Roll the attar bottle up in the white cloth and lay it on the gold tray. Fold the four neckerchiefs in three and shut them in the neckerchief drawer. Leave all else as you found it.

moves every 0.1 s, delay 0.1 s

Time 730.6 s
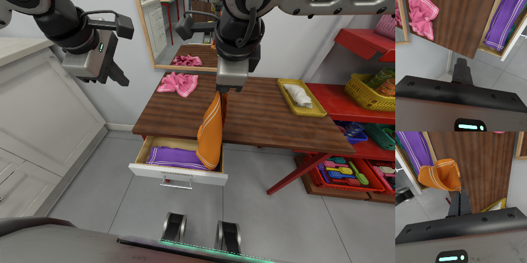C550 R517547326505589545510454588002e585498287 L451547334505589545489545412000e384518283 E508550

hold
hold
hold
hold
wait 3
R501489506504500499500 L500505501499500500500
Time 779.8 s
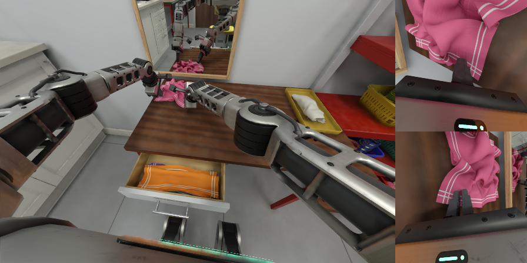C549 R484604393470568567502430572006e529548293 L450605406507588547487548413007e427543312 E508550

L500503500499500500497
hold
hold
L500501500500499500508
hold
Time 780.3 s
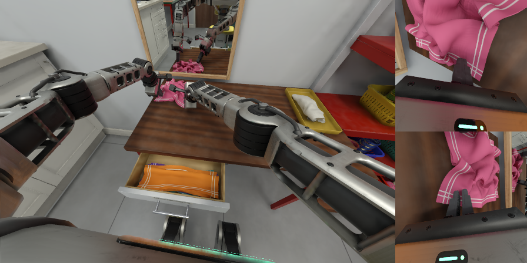C549 R484604393470568567502430572006e529548293 L450606406507588547487547413000e428543313 E508550

hold
hold
R504502496 L499502494
R509503490498500499500e548501514 L499502488e480495495
R513503484497500499500 L499502483
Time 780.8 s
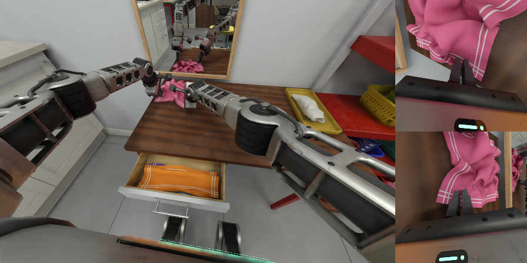C550 R484604392470568567502431572007e533547294 L450605405506588547488547413006e426543312 E508550

R515503479497500499500 L500502479
R517503476496500498500 L500502475
R519503476496500498500 L500503473
R518503477496501498500 L501503473
R519502478496501498500 L502503474498500500500
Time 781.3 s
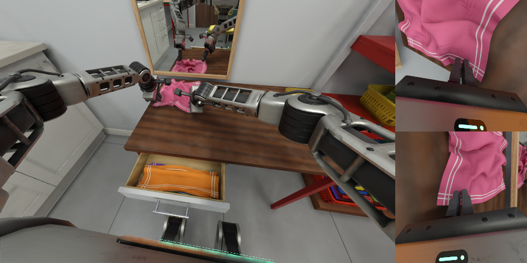C550 R492604382472572563500434575006e557545298 L450605394506588547488548413006e412541307 E508550

R519502478496500497500 L503503474
R518503478496500497500 L503503474
R517503478496501497500 L503502473498500500500
R517502477496501497500 L503503473
R517502477496501497500 L504503473498500500500e488496492
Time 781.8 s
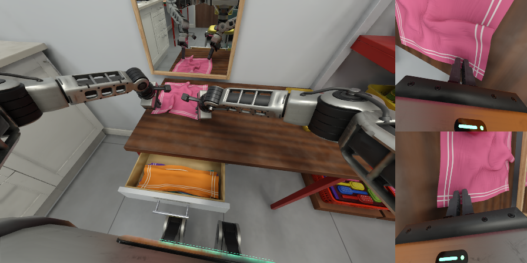C550 R501604370475577559498438579007e571543297 L452605381506589546488546412006e403540302 E508550

R516502477495501498500 L505502473
R515502476495501498500 L505502473498500500500
R514502476495501498500 L505503473498500500500
R514502475495501497500 L505503473498500500500
R512502475496501498500 L505503473498500501500
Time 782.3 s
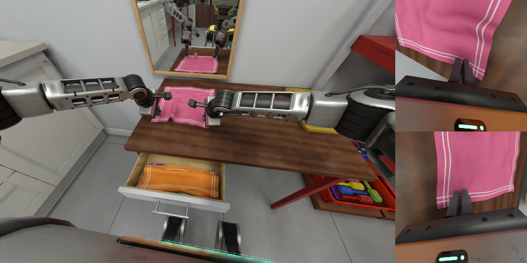C550 R509605358479582554497444583007e581540294 L455605367506590544488545411006e398538298 E508550

R510502475496501498500 L504503472497500501500
R508502474496501498500 L503503471
R507502471495501498500e511493496 L502503470497500500500
R506502469495501498500 L502503469
R505502470496501498500 L502503469497500500500
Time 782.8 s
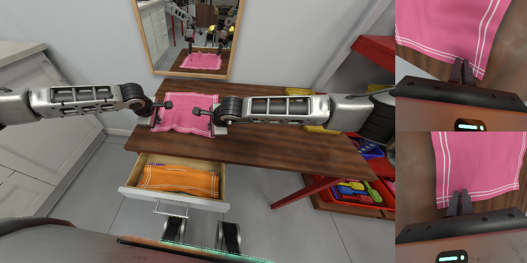C550 R514605344483586548496451587007e588538292 L457605353506591541488542410006e393538294 E508550

R504502471496501498500 L502503470497500500500
R503502472 L501503472497500501500
R503502475497500499500 L500503475e495498495
R503502481497500499500 L500502480498500500500e496497496
R501502490 L500502489
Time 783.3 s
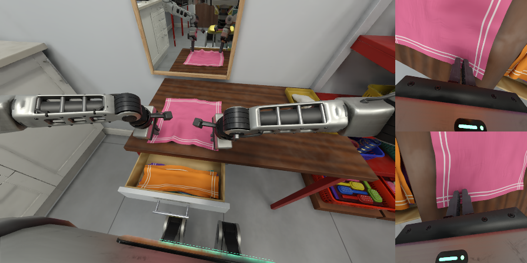C550 R516605329486589543496456590007e592538290 L458606338505592539487539409006e390538290 E508550

hold
R500501499 L500502499
hold
R500502498 L500502498
R500502494499501499500 L499502494
R499501489 L498502489
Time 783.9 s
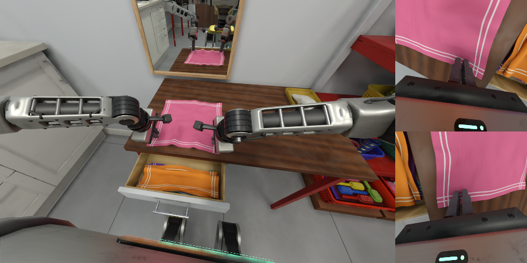C550 R516605326486590542496457590006e592538290 L458605335505592538487538408006e389538289 E508550

R498501486498501499500 L497502486
R499502485498502499500 L497502484
R499501484 L497502484
R499501484499502499500 L497502485
R499501487 L497502487
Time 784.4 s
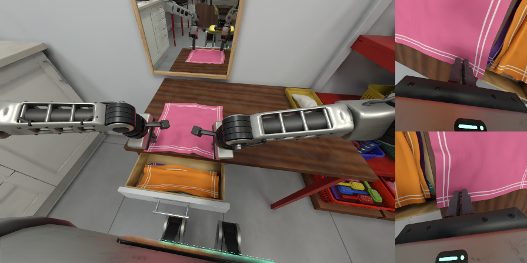C550 R516605319489591540498459591007e591539290 L457605328505592538487538408006e386538286 E508550

R499501490499501500500 L498502489
R499501494
R500501498
hold
L499502499
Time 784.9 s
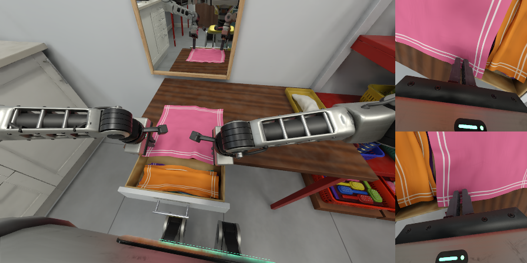C550 R515605315490591540499460592007e591539290 L456605324505592538487538408006e385538285 E508550

R500499500 L499500499
R500494500 L499495499
R500487501500501499507 L499488501500500500508
R502482502500505497500 L498482502
R504481503500510496513 L496480503501500500511
R506482504500513495500 L494481503502500500500
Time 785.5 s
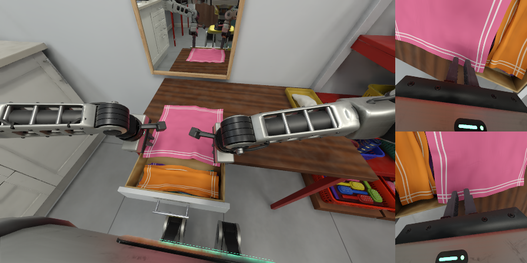C550 R516600315494592540502460592025e590535291 L455600324505592538487538408025e384535283 E508550

R506484503501513494500 L494484504503500500500
R503491502 L496491502
hold
hold
hold
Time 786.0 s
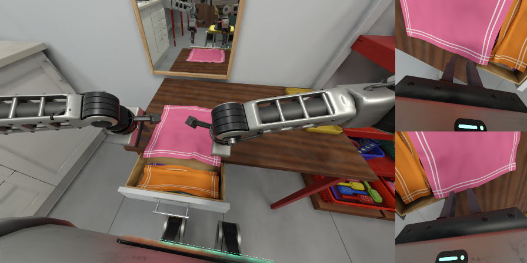C550 R518594317506591541513459590025e586533293 L453594325505591540487541410025e382534281 E508550

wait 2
B493500499
B480500498
B464500496
R500499498 B454500495
B454500495
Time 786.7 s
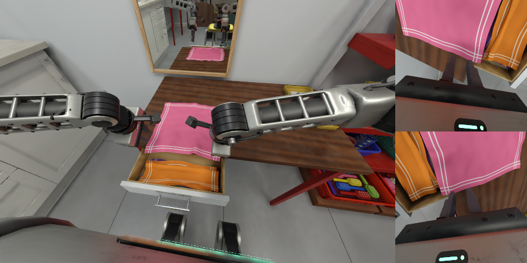C550 R518595317505591540512459590025e586533290 L453595325505591540487541409025e382534279 E508550

B463500497
B480500498
hold
hold
hold
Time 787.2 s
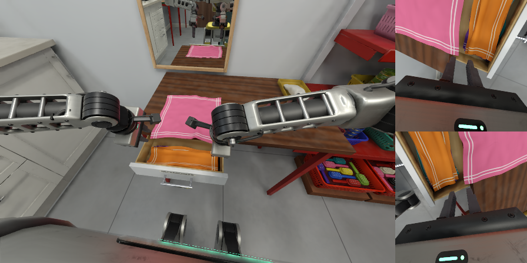C550 R518595316505591541512459590025e586533293 L453595325505591540487541410025e382534281 E508550

hold
hold
R500501500501500500508 L500501500501500500508
R500504501505500499500 L499504500505500499500
R500508501510499499518 L498508501510499499510
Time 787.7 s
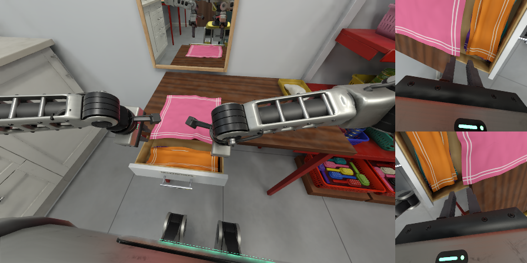C550 R518595317506591542512458590025e586534293 L453595326505591542487542410033e382534281 E508550

R500511502513499498500 L497511501514499498500
R500512502515500498524 L497512500516499498506
R500512502516500498500 L498512501516499498500
R500512503517499498503 L499512502516500498504
R500512505517500498500 L500511503517500498500
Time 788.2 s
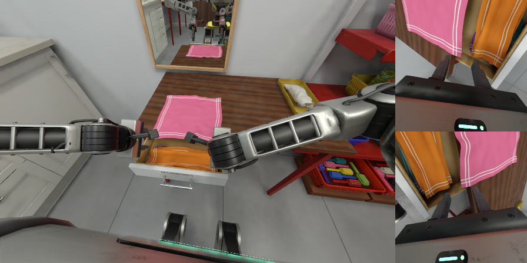C550 R518601318508577564510436576052e581539294 L452601326507577564491564424053e380540276 E508550

R500511506517500498500e482507505 L500510505517500498500
R501510507515500498500e479498507 L502509508516501498500
R501508509513500498500e478492508 L501508510513501498500
R501506511509500499500e481491506 L502505512509500499500
R502504514506500499503e486488505 L502504513506500499500
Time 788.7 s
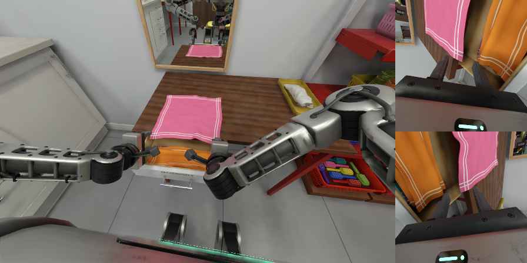C550 R518606321510558581507418557052e573540297 L452606329510558581493582443053e381545275 E508550

R503504516504500499500e491488504 L502503516505500500500
R502503517503500500500e494492502 L502503517504500500500
R501502515502500500500e496492502 L502502516
R502501513e496494501 L501501512502500500500
R501501507501500500500 L500500507
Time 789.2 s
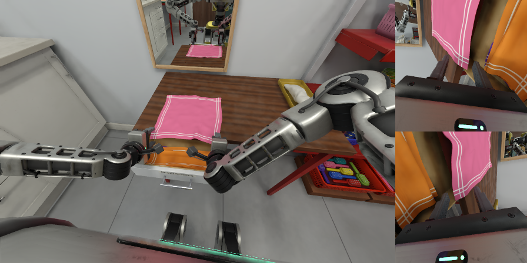C550 R519607330510550586506414550055e567534299 L453607338510551586494586450053e384548279 E508550

L500500502
hold
R500500500
R500500501500500500497 L500500500
R500500503 L500500503
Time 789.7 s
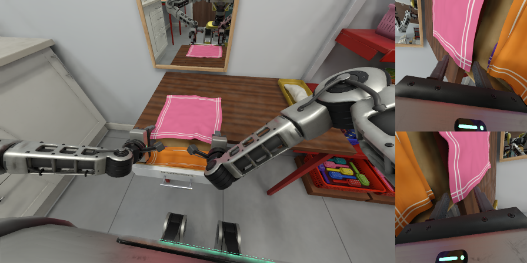C550 R519608331510550586506413549053e567535299 L453608339510550586494587451053e384548279 E508550

R501500505500500500494 L501500505500500500493
L501500504
R500499501500500500488 L500500501500500500483
R499499498 L499499499
R499499497500500500487 L499499497500500500487
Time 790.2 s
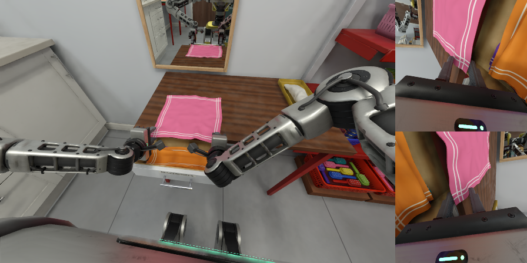C550 R520608332510550586506413549034e568534299 L454608340511550586494587451034e385548280 E508550

R500499497 L500499496
R500499497500500500488 L500499496500500500488
R500499496 L500499497
R499499496500500500492 L499499497500500500492
R499499497 L499499497
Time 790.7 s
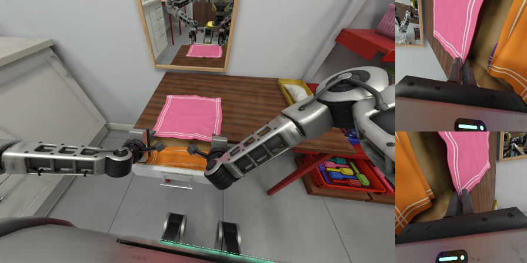C550 R519606331511549587506413549002e568534299 L454606339511549587494587452002e384548279 E508550

R500501497 L499503497
L500503498499500500500
hold
hold
hold
R500485499497500500500 L499487498496500501500
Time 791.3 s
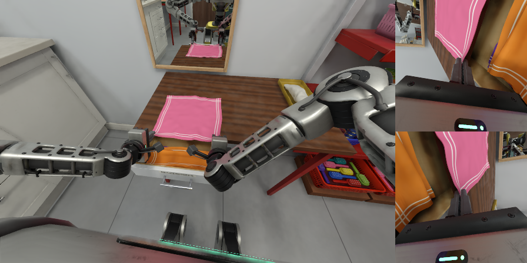C550 R519606330510549586506413549002e568534299 L453606338511549587494587451002e384548278 E508550

R500469498494500500500 L499471497494500501500
R500461499492500501500 L500460500492500501500
R501462501490500501500 L500461501490500501500
R501462502488500501500 L500462503488500502500
R501463502487500501500e518464489 L500463503487500502500e499477504
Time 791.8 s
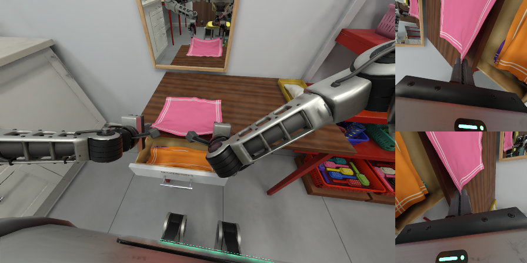C550 R520592329510559580507419559002e574522297 L453592337510559580493581442002e380540276 E508550

R500463502487500502500e516466488 L500464502487500501500e500478505
R500462502488500502500 L500464501487500501500
R500462500488500502500 L500463499488500501500
R500463498489500501500 L500463497488500501500
R500462495490500501500 L499463495489499501500
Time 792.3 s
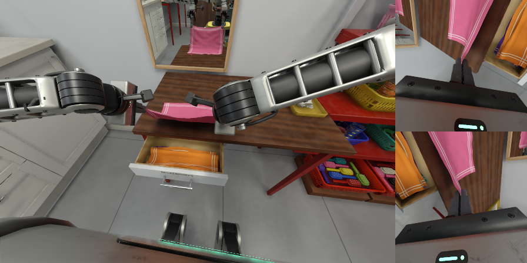C550 R520572330508576565509435575002e583505291 L453572338508575565491566425002e381529279 E508550

R500462494490500501500 L499462494489500501500
R500462493490500501500 L499462492490500501500
R499462491490501501500 L500462491490500501500
R499460488491501501500 L499461488491500502500e509480509
R498459486491500501500 L499460486491500502500
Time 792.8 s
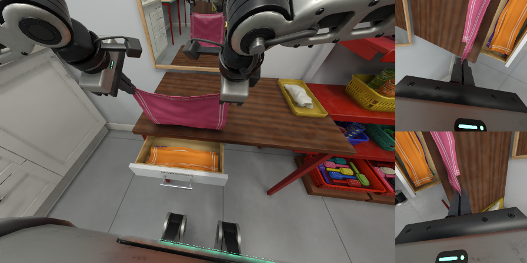C550 R519551326506586550511450586002e587496285 L453551335507586550490550414002e383522283 E508550

R498462484492500501500e498483490 L498462484492500501500
R498469485492500501500e497485492 L498469485491500501500
R499487493490500501500 L499487493490500501500
R501505502488500501500 L501505502488500501500
R501518508487500501500 L501517508487499502500
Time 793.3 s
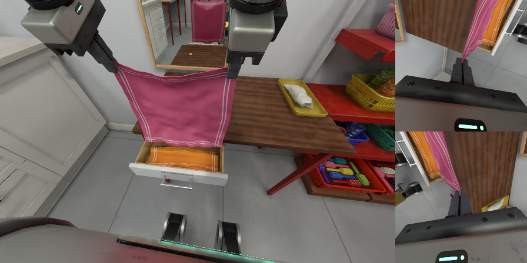C549 R518534320504593536511464593002e586489282 L452534328505593536488536407002e388513287 E508550

R501519508489500501500 L501519508489499502500
R501513505493500501500 L500513505494500501500
hold
hold
hold
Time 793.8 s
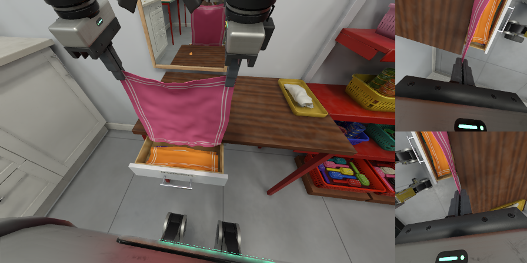C550 R519541322502598520512479597002e585494285 L452541331502598521488521403002e391514291 E508550

hold
hold
L500499500499500500500
L500499501
hold
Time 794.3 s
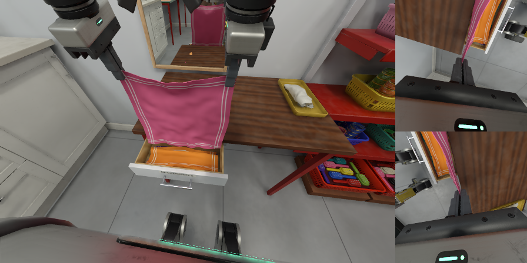C550 R519541322502598521512479597002e585494285 L452541331502598521488521403002e391514291 E508550

hold
hold
hold
hold
hold
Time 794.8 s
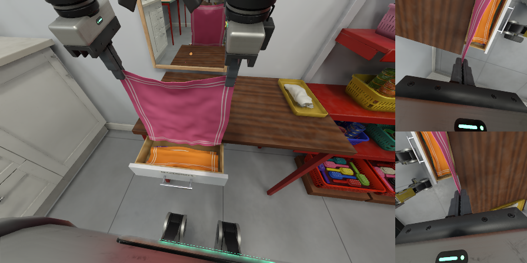C550 R519541322502598521512479597002e585494285 L452541331502598520488521403002e391514291 E508550

hold
hold
hold
hold
hold
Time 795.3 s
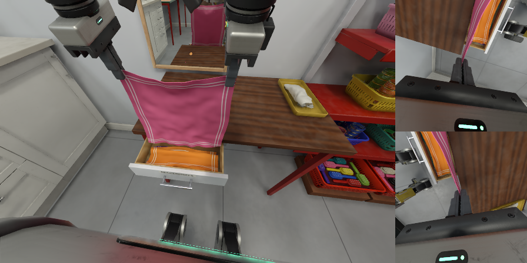C550 R519541322502598521512479597002e585494285 L452541331502598520488521403002e391514291 E508550

hold
hold
hold
hold
hold
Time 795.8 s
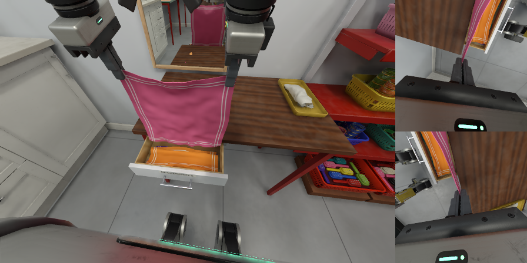C550 R519541322502598521512479597002e585494285 L452541331502598520488521403002e391514291 E508550

hold
hold
hold
hold
hold
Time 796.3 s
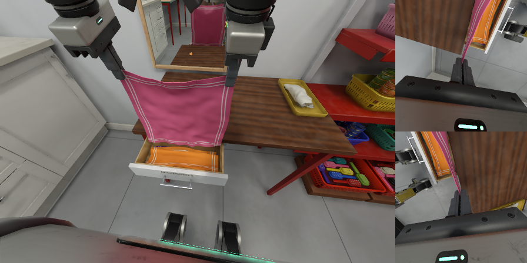C550 R519541322502598521512479597002e585494285 L452541331502598520488521403002e391514291 E508550

hold
hold
hold
hold
hold
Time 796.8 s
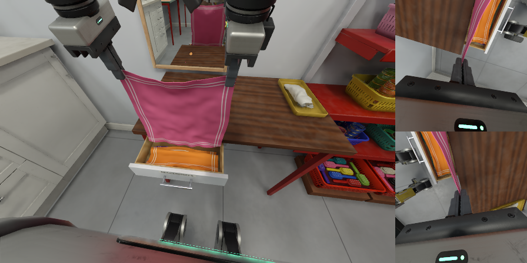C550 R519541322502598521512479597002e585494285 L452541331502598520488521403002e391514291 E508550

hold
hold
hold
hold
hold
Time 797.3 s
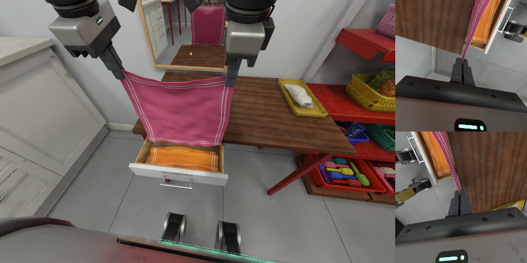C550 R519541322502598521512479597002e585494285 L452541331502598520488521403002e391514291 E508550

hold
hold
hold
R501506504 L501506504500500501500
R501512508 L501513507500499502500
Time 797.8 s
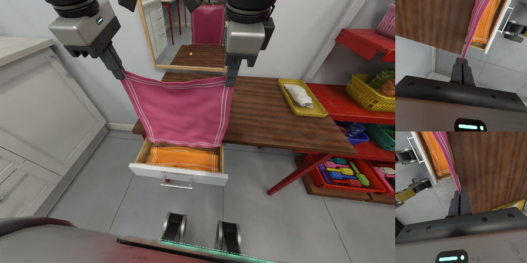C550 R519541322502598521512479597002e585494285 L452541331502598520488521403002e391514291 E508550

R501517509 L501517508500499502500
R500517505 L501517506500500502500
R500516499 L500516499
R499516492 L499515492
R498515487 L498514487
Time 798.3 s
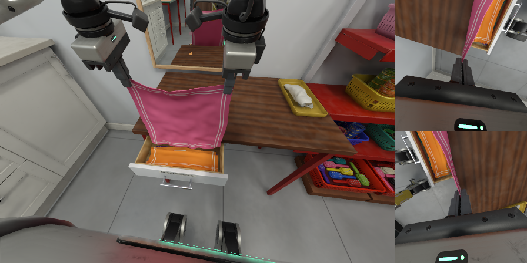C550 R519549325502598521512479597002e585498287 L453548333499598521488520403002e391517292 E508550

R498514483 L498514483
R498514480 L498514480
R498515479 L497515479
R498517479 L497517479
R497520479 L498520479
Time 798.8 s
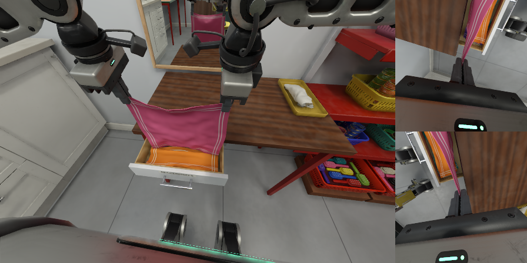C550 R518556316502598521512479597002e587500287 L451556324499598521488521403002e387520287 E508550

R497522478e499503502 L498522479
R497524479e498504503 L497524478
R498525480e497506504 L497525480
R498526483499500500500 L498526483
R499525488 L499525488
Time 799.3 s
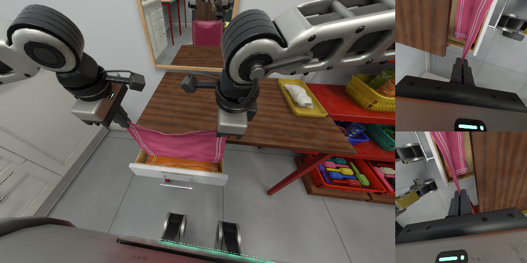C550 R517569305502598521512479597002e586503289 L450569313499598521488521403002e382525281 E508550

R499524493 L500524493
R500523500 L500523500
R500522506 L500522506
R501519512 L501520511
R502517516 L502517515
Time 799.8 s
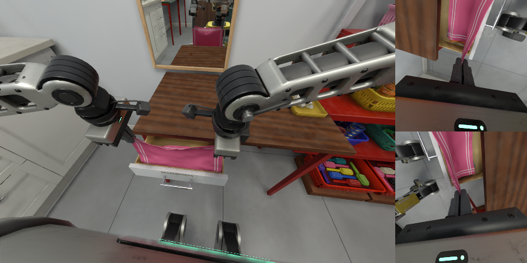C550 R516583303503598520512480597002e585510292 L450583312499598521488520403002e381530280 E508550

R503516520 L503515521e506503510
R503515523 L503514524e508501512
R504514524 L503514524
R503513523 L503513523
R503513522 L502513522
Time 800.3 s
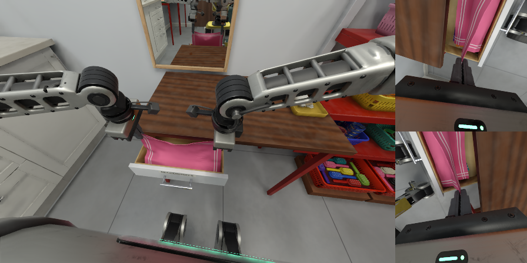C550 R518590313502598520512480597002e585515293 L451589322499598520488520403002e384530285 E508550

R502513521 L502513521
R502511519 L502511519
R502509515 L502509515
R501505509e498500501 L501505509
hold
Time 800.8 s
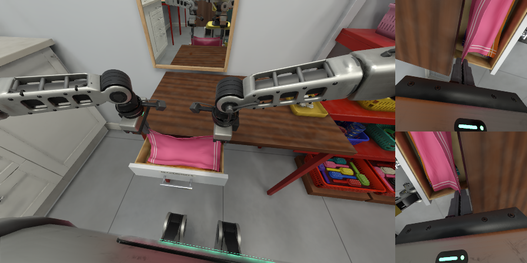C550 R519596324502598520512480597002e583519294 L452596333499598520488520403002e389533290 E508550

hold
hold
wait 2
R501506503 L501506502
R501512505 L501512505
R500517505 L501517506500500500500
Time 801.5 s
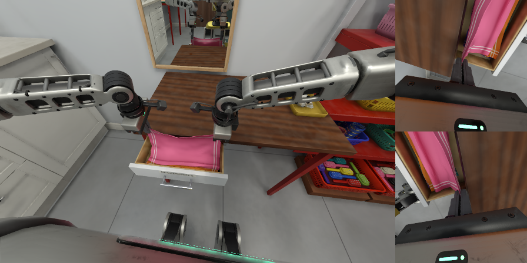C550 R519598325503598520512479597002e583521294 L453598334499598521488520403002e390534291 E508550

R500518503 L500518504
R500518499502500500500 L500518499501500500500
R499518495503500500500 L499518494503500500500
R498516491503500500500 L499516491504500499500
R499515488503500499500 L499515488503500499500
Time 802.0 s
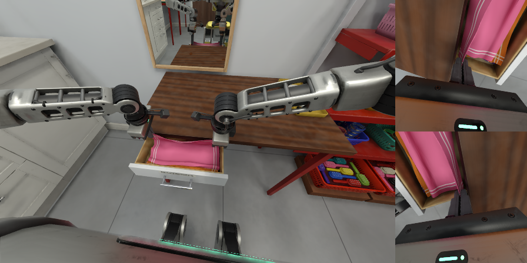C550 R519607326502597523512477597002e582525295 L453607334499597523488522403002e390537291 E508550

R499514486504500499500 L498514485503500499500
R498513483504500500500 L498512483504500500500
R497511482504500500500 L498511482505500500500
R498508482504500499500 L498509482504500499500
R498507482504500499500 L498507483504500499500
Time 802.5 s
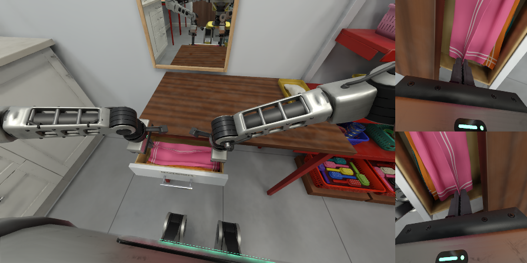C550 R518614317503595530512469595002e580530296 L452614325500595531488531406002e386541285 E508550

R498507483504500500500 L498506483504500500500
R498506485504500500500 L498506484504500500500
R499504487503500499500e492503502 L498505487504500499500
R499502492502500499500 L499503493
hold
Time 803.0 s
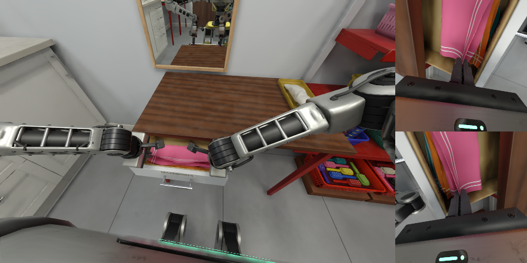C550 R517617309504593536511463592002e578532296 L451617318501593537489537408002e384542281 E508550

hold
hold
hold
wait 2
R500500500500500500510 L500500500500500500510
R500500500500500500507 L500500499500500500507
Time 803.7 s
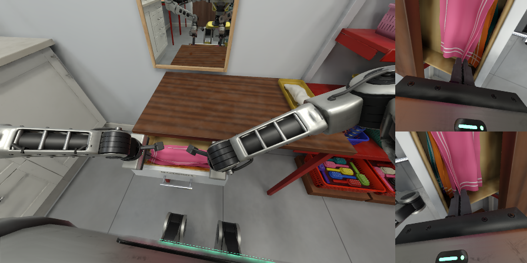C550 R517617309505593537511463592002e578532296 L451617317502593538489537408002e383542281 E508550

hold
L500500499500500500497
L500500500
L500500500500500500506
hold
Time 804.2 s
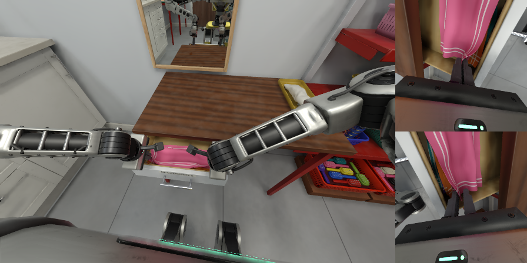C550 R517617309505593537511463592012e578532296 L451617317502593538489537408002e383542281 E508550

hold
hold
hold
R500500500500500500506 L500500500500500500507
hold
R500500499 L500499500
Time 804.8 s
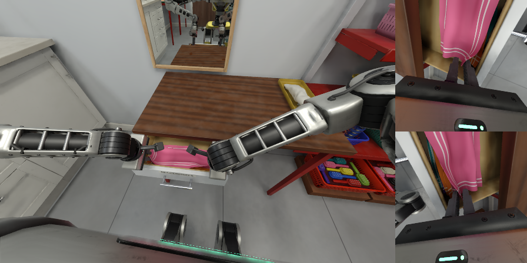C550 R517617309505593537511463592014e578532296 L451617317502593538489537408013e383542281 E508550

hold
R500499499 L500499499
R500497499 L499497498
R500493498 L499494497e500493501
R499488496 L500488496e499492500
